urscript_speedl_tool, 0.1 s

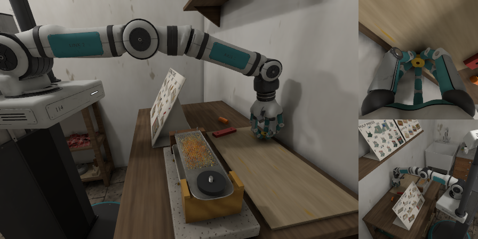R 324 326 568, 16 99 5, -4 -5 100, 26, tips 0 -21 146, 20 -7 146, 12 17 146, -12 17 146, -21 -7 146. Base. Camera 361, -2 40 92, 100 6 0

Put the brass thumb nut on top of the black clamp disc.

speedl(in_tool([0.030, -0.045, -0.155, -0.02, 0.01, -0.17]), a=5)
rq_move(237)
set_thumb([0.000, 0.000, 0.000])
set_index([0.000, 0.000, 0.000])
set_middle([0.000, 0.000, 0.000])
set_ring([0.000, 0.000, 0.000])
set_little([0.000, 0.000, 0.000])
set_base([0.000, 0.000, 0.00])
